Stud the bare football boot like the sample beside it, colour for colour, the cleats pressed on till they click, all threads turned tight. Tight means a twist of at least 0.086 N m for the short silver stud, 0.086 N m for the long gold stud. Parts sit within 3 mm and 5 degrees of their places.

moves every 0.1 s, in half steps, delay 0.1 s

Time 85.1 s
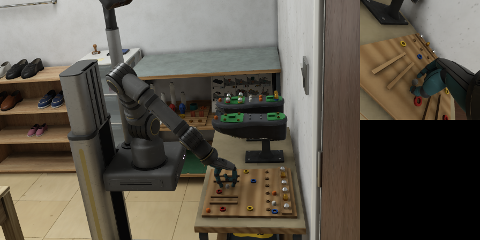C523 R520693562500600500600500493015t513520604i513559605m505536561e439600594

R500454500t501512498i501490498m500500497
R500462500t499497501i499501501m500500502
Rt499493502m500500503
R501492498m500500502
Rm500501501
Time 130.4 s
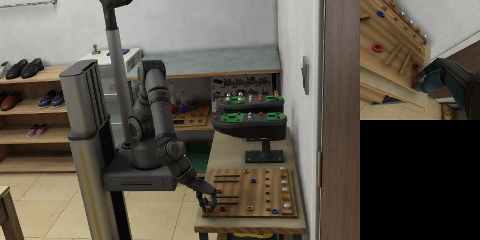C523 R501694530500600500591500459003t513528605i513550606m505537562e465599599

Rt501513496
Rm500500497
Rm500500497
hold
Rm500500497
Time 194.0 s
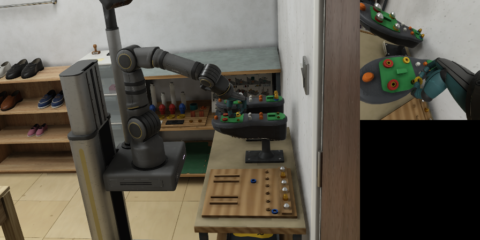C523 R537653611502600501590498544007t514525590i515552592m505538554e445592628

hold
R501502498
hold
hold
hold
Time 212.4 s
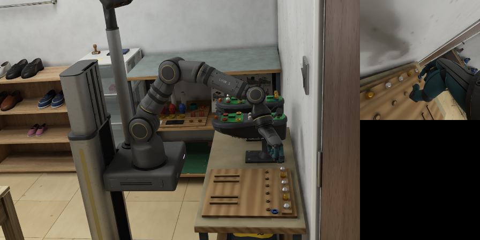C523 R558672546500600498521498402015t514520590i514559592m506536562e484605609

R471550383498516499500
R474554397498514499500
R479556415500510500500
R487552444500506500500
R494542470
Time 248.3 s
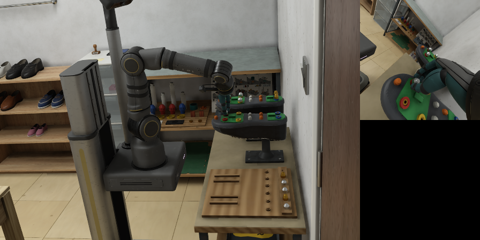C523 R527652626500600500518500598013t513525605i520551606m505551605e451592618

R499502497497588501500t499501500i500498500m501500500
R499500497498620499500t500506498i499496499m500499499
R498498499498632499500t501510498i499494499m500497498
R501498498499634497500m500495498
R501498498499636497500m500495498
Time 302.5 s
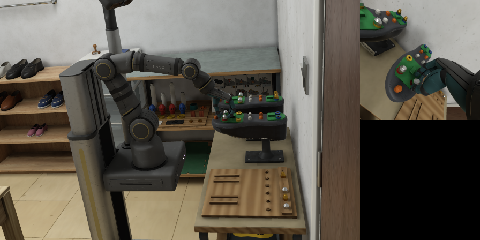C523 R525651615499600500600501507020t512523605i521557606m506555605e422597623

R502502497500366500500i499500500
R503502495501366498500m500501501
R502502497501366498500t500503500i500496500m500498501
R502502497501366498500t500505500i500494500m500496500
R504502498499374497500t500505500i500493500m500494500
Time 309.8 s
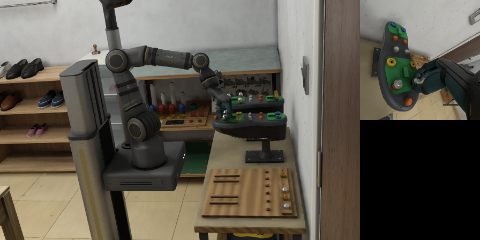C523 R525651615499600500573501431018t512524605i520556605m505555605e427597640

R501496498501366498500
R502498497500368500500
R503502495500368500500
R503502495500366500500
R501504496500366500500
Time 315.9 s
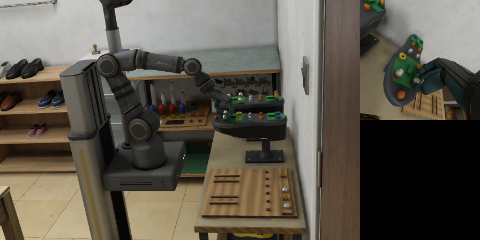C523 R525652614499600500584501445011t513527604i521551605m505550605e423597635

R501500498498634499500
R501498498498612499500t500504499i499498499m500498499
R501498498499568497500t500501500i499500500m500501500
R501498498501508498500t500499500i500502500
R501498498500444500500m500502500
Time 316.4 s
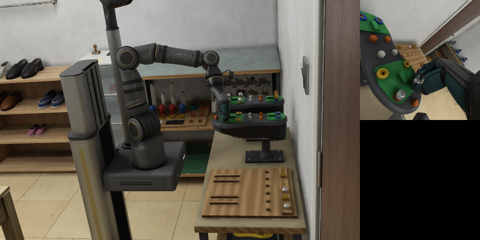C523 R525652614500600500519500402013t513525605i520552605m505551606e439595642

R501498498502396501500t500499500i501503500m500503500
R499496497500374500500t500498500i500503500m500503500
R499496497501368498500i500503500m500503500
R501498498501366498500i500502500m500503500
R501498498500366500500
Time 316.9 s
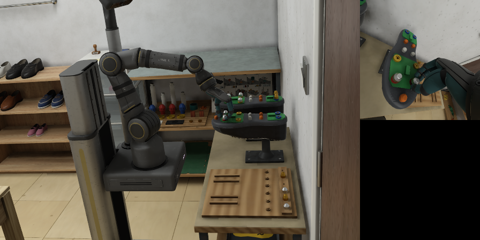C523 R525651615500600500589500455019t513523605i521555605m505555605e423597635

R501500496500366500500i500501500
R501500496500366500500
R502502497500366500500i499500500
R503504495500366500500
R503504495501366498500
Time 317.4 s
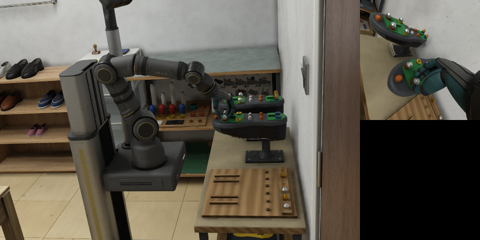C523 R524651614499600500584501554021t513523605i520556605m505556605e428596612

R502504497501368498500t500505500i500495500m500495500
R502502497501370498500
R503500499499388497500i500495500m500495500
R503498499499430497500t500505500i500499500m501500500
R500500500500486500500t500502499i500498499m500499499
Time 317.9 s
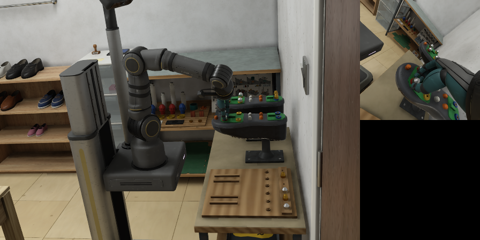C523 R525652614500600500511500599013t513526605i520553606m505552606e456592621

R498502496499552502500t500506498i499497499m500497499e427502443
R498502499499600502500t500509497i499495498m500495498
R498498499498626499500i499496499
R501498498499632497500t502507498
R501498498499634497500
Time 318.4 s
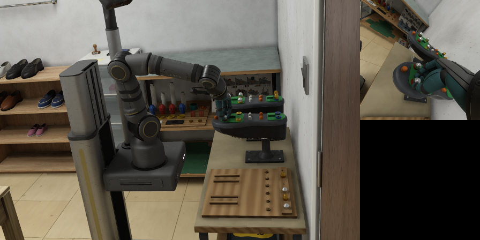C523 R525652614499600500571501571012t512528604i520552605m506552605e433595610

R501498498499634497500
R501498498498634499500
R501498498500634500500
R503498499500634500500
R503498499501634498500
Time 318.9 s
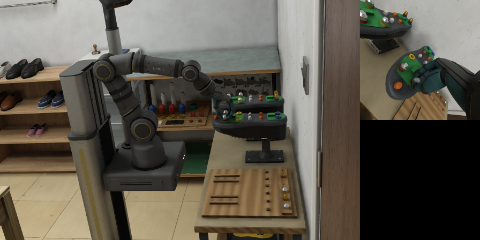C523 R525652614499600500597501475012t514528604i520552605m506551605e422597630

R503500499499634497500
R503500499499634497500
R503500499498634499500
R502498497501618498500t500505498i500497499m500498499
R502498497501574498500t500501500i500499500m500499500
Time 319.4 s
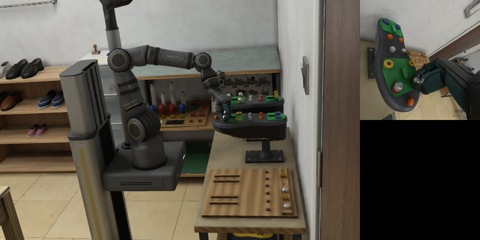C523 R525652614499600500530500405012t513526604i520551605m506551605e437595643

R501498498501514498500t501500500i500501500m500501500
R501498498500448500500t501500500i500503500m500502500
R500498500502400501500t501499500i500504500m500503500
R500498500502376501500t500498499i500504500m500504500
R501498498501368498500
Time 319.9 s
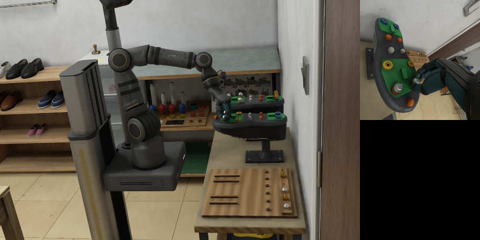C523 R525652615499600500562501421017t513524605i520555605m506553605e429597641

R501498498501366498500t500499500m500503500
R499498497500366500500
R501498496500366500500
R503500495500366500500
R503502495500366500500t499500500
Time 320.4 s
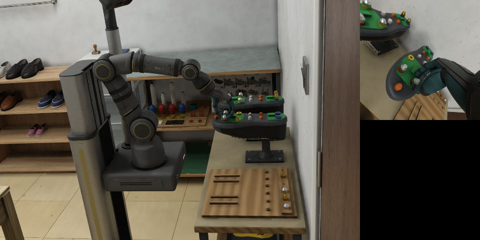C523 R524651615499600501599501513020t513523605i520556605m506556605e423597620

R502504497501366498500
R502504497501366498500
R502504497501368498500t500505500i500496500m500496500
R502504497500370500500i500495500
R501500498499384497500t500505500m500496500
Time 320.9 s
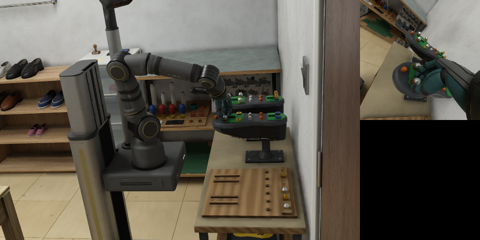C523 R525652614499600500540500592015t513526605i520554605m506553605e445593613

R502498501499424497500t500505500i500497500m500501500
Rt500501500i500499500m500499500
Rt500506498i499498499m500498499
Rt500509497i499497499m500496499
hold
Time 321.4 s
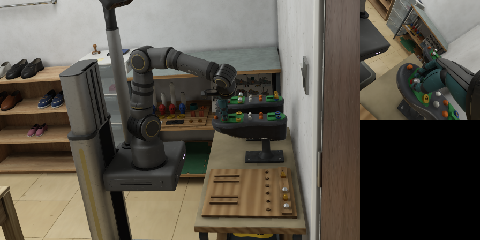C523 R525652614500600500507500600011t513528604i520551605m505552605e457592622

R501500498t501513496i499494498m499494498
Rt502519493i499491497m499491497
R501500498t502522491i498489496m499490496
R501500498500502500500
R501500498500508500500
R501500498500528500500
R501500498500550500500
R501500498500564500500
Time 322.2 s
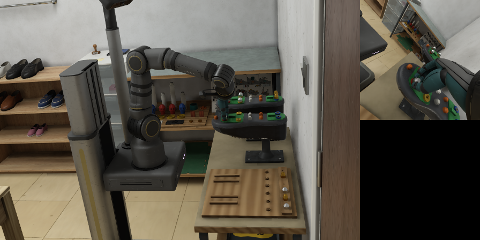C523 R525652614500600500522500598010t513529604i520551605m505551605e451592617

R501500498500568500500
R501500498500570500500
R501500498500570500500
R503500499500570500500
R503500499500570500500
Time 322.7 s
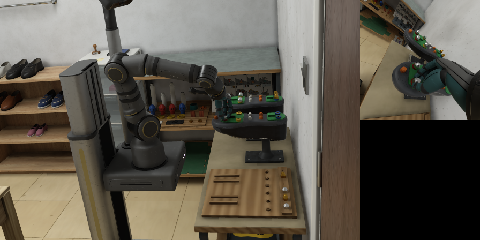C523 R525652614500600500569500572010t513529604i520551605m505551605e433595609

R503500499500570500500
R501500498500570500500
R502500497500570500500
R504500498500570500500
R504500498500570500500
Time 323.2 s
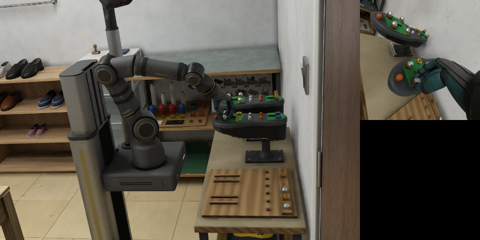C523 R524652614500600500597500526010t512529604i520551605m505551605e423597617

R502500497500570500500
R502500497500570500500
R503500495500572500500
R503500495500572500500
R502500497502570501500
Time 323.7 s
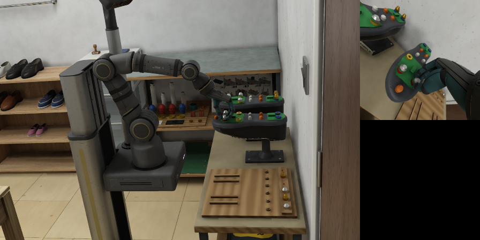C523 R525652615501600500596499472009t510529604i520551605m505551605e421597630

R502500497502570501500
R502500497502570501500
R502500494499572502500t507520492
R502500494499572502500
R501500496502572501500t509521492
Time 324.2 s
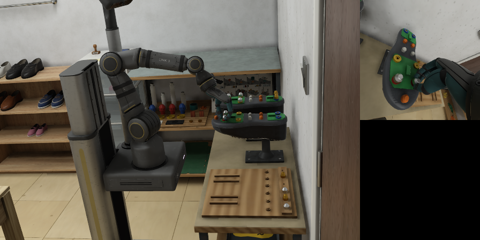C523 R525652615500600499568499427008t508529604i520550605m505550604e427597641

R502500497502564501500
R501500498502542501500t511521492
hold
hold
Rt513520492i498489496m500494497
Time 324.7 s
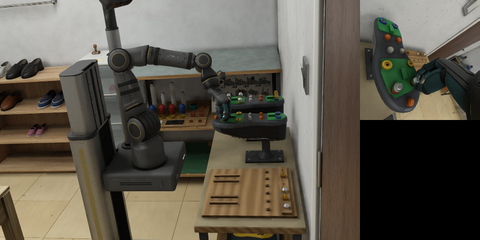C523 R524652614500600500544499410007t507530603i520550605m505548604e433596643

hold
R501500498500500500500
Rt514520492
R503500499
hold
Rt511516494i498491497m500496498
R504500501502498501500t504505499i499497499m500499499
R504498501503496502500t500499500i500501500m500501500
R506498502503486502500t500499500i500501500m500502500
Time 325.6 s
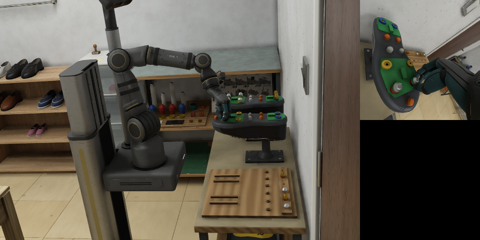C523 R524652614501600499544499410008t507529604i520551605m505548604e432596643

R504498501501470503500t501498500i500502500m500503500
R503498499501440503500t502498500i500502500m500503500
R503498499502412501500t503494500i500506500m500506500
R501498498502394501500t505494500i500504500m500507501
R499498497500388500500t505495500i500503500m500505501
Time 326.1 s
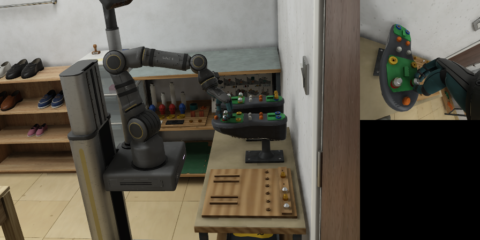C523 R525652614500600500576500435018t508524604i520555605m505553604e425597637

R501498498500386500500i500501500
R501498498500386500500t502500501
R502500497500386500500
R502500497500384500500
R501502498500384500500
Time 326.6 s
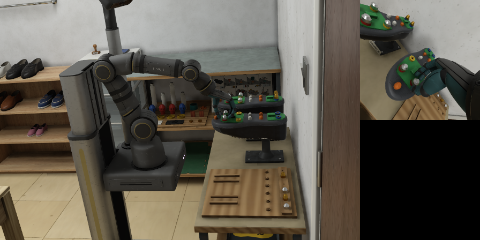C523 R525651614500600500598500518024t512521605i520557605m505557605e424597617

R501504498500384500500
R502504497500386500500
R502502497500386500500t500504499i500498500m500498500
R501502498500386500500t500506499i500496500m500496500
R501502498501392498500t500506500i500496500
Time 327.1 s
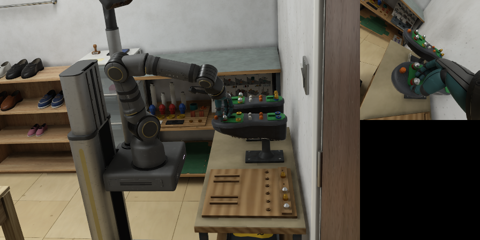C523 R525652614499600500548500588021t513523604i520556605m505556604e444593613

R501500498501426498500i500495500m501497501
R503500499t500503500i500495500m500496500
R498500499500490500500t500499500i500495500m500496500
R498500499500502500500i500500499
R499502497499524502500t501509498i499496499m500497499
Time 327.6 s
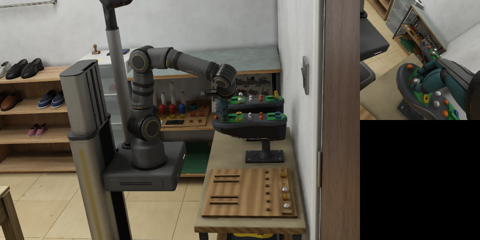C523 R525652614500600500508500600013t512525605i520551606m505551605e457592622

R499502497500546500500t502518494i498493497m500494497
R499500497500562500500t502521492i498491497m500493496
R500498500500566500500t503519493m500492496
R502498501500568500500i499491497m499490496
R503498499500568500500
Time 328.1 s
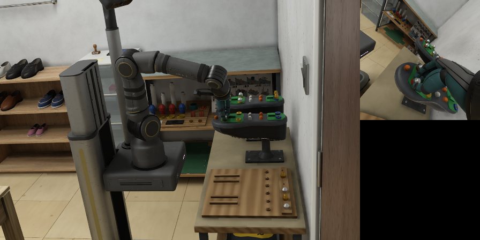C523 R525652614499600500545500590010t510528604i520550605m506552605e440594610

R503498499500570500500t507519493
R503498499500570500500t508521492i498492497m500489495
R503498499498570499500i497492497
R500500500500568500500t510520492i497491496
R500500500500568500500t511520492
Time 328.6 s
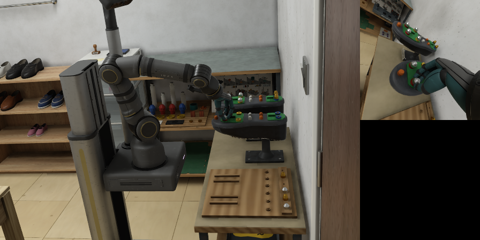C523 R525652614500600500584500554008t507530604i521550605m506550605e427596612

R500500500500570500500
R500498500500570500500t514519492i497490496
R499498502500566500500
R501500503500546500500t514519493i497488496
Rt515518493m499494497
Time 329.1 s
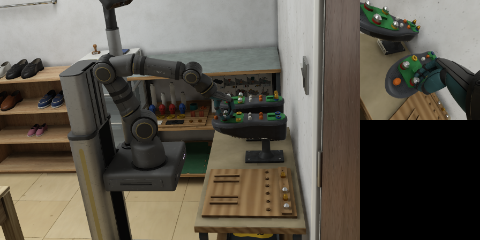C523 R525652614500600500600500505005t507531603i520551605m506547604e422597622

hold
Ri498487495m499497499
hold
R502500501500500500500t516518492i497486494
hold
Rm501500500
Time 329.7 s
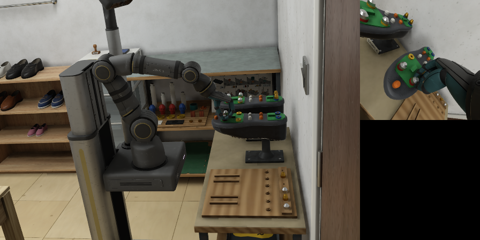C523 R525652613501600499600499499003t508532603i520551605m504544602e422597623

Rt515517493i497486495m500499499
Rt512515494i498488496
R499498509501498503500t505506498i500495498
R500498512501494503500t499500500i501500500m500501501
R500498512501490503500t499499500i500501500m500502501
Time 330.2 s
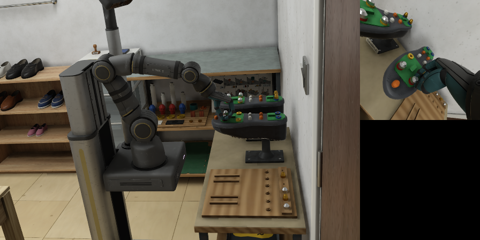C523 R525652613501600499600499499004t508531603i520552605m504543601e421597623

R500498507502486501500t501498500i500501500m500503501
R501500506502488501500t502498500i500502500m500504501
R501500506t502495500i500504500m500507501
Rt504492500i500506499m501513502
Rt506491501i500504500m501514503
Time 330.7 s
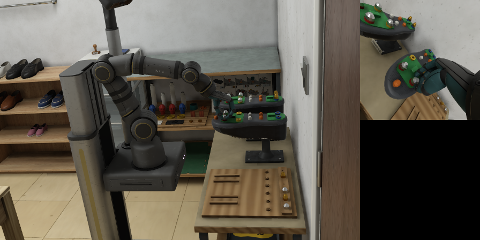C523 R525652614501600500600499506012t508527603i520556606m504548603e422597621

Ri500501500m501512502
R501500498502496501500t503498501m501504501
R501500498501466503500m500499500
R500498500501426503500t500501500m500497500
R500500500500396500500
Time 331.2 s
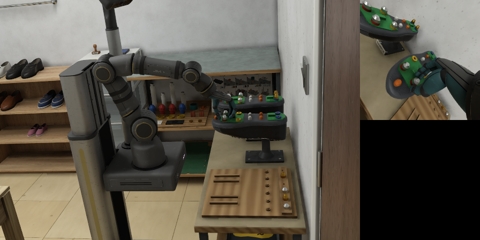C523 R525652614500600500599500517025t513520604i520557605m505559605e422597620

R502500501500384500500t500502500i501499500
R503502499500382500500t500504500i500496500m500496500
R503502499500384500500i500495500m500496500
R501500498501416498500t500504500i500495500m500496500
R501500498501456498500t500504500i500495500m500496500
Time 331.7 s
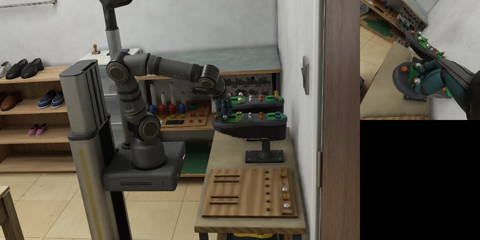C523 R525652614500600500545500589016t513524604i520553605m505553605e442593611

Ri500495500m500496501
R501502498500500500500t499504500i500500499m500498500
R501502498500520500500t500505499i499497499m500498499
R501502498499544502500t501513496i498493497m500495497
R500500500500562500500t502520492i498489496m499492496
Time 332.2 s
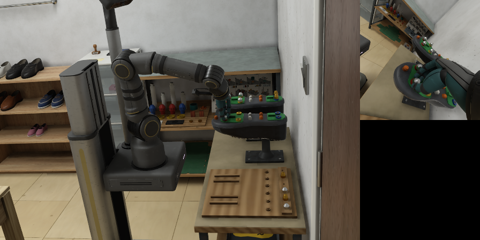C523 R525652614500600500550500587012t513527604i520551605m505552605e440594610

R500500500500570500500i498489496m499491496
R501500498500572500500t503520492i498489496m499490495
R503500499500572500500t505519493
R503498499500572500500
R503498499500572500500t508519493
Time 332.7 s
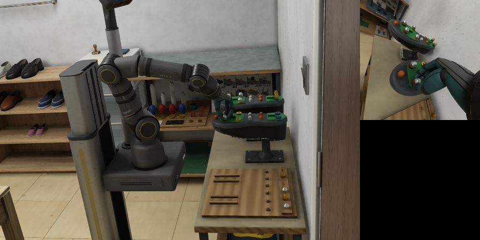C523 R524652615500600500588500548009t508529604i520548605m504551604e427596613

R504500498500572500500
R504500498500570500500t511519492i498491497m500489495
R503500495500552500500
R502500497500528500500
Rt512519493
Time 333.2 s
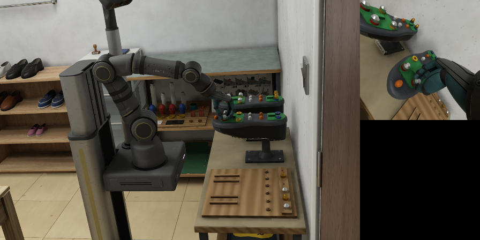C523 R525652615500600500600500506008t507529603i521548605m505551604e422597622

hold
Rt513520492
R502500497500500500500t512517494i497492497m500491496
Rt505507498i499497499m500496499
Rt497500500i500501500m500501500
Rt494499499
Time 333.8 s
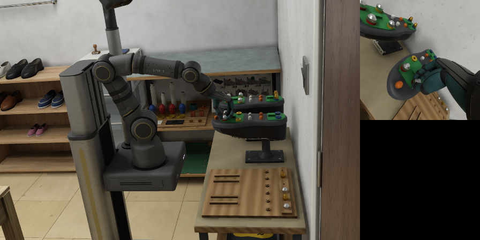C523 R525652615500600500600500505009t513528604i521547605m505552605e422597622

Rt495499499i500502500m500502499
R502500497t497499499i500502500m500502500
Rt499496500i500505500m500504500
Rt502494501i500509500m500505501
Rt504495501i500510500m501503501
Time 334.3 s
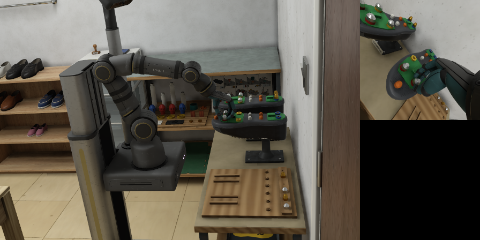C523 R525652615500600500600500505016t508524603i521551605m505555605e422597622

Ri499511501
Rt503499500i498509500
hold
Rt501500500i499503500
R501498498
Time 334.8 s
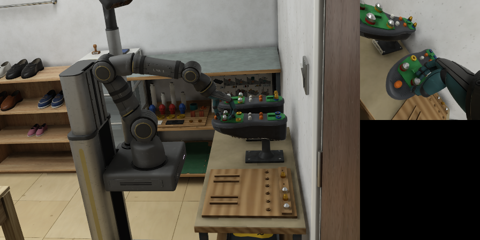C523 R525652615500600500600500505027t512520604i519562605m505558606e422597622

R501496498i500500501
R503484495i500499501
R508468488i501496500
R521464464500496500500i501496500
R536472438500490500500i501496500
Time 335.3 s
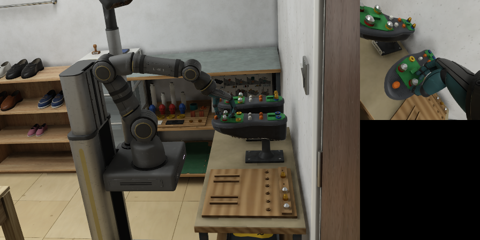C523 R525648613500600500600500505026t512520604i519561605m506558606e423596621

R551494414500486500500
R557516401500484500500
R561534396500484500500
R561544396500484500500
R559550398498482499500
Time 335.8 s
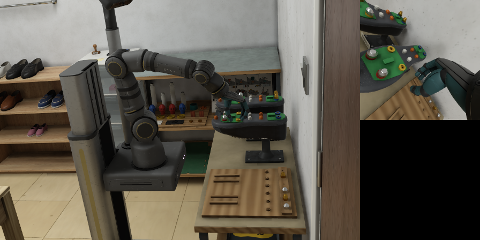C523 R537650594499600501599500516025t512520604i520558606m506558606e444592618

R557554398498482499500
R556554400497482498500
R557556401498484499500
R557556401498482499500
R557558401501482498500
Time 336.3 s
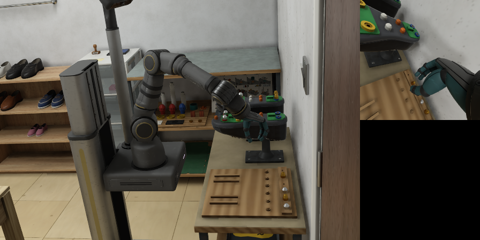C523 R550662571499600500596501529025t512520604i520558606m506558606e479600617

R557560401501482498500
R556560403501484498500
R549562415498486499500
R539562430498490499500
R525556454498494499500
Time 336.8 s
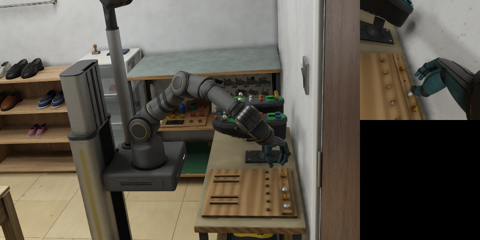C523 R562675550499600500591501542025t512520604i520558606m506558606e495621598

R515544474
R507528490
R502512497501500498500
R500504500
hold
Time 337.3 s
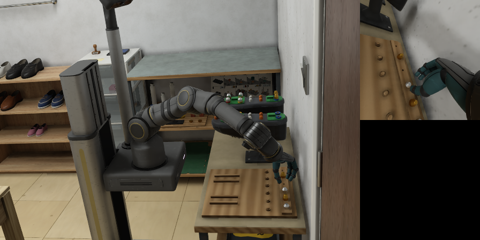C523 R565683545500600500590500544025t512520604i520558606m506558606e497626594

hold
hold
hold
R500508500
R500520500
R502530501
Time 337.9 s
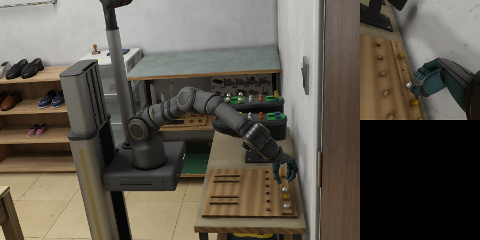C523 R565684546500600500590500544025t512520604i520558606m506558606e497626594

R502534501
R500532500
R500528500
R500520500
R500512500
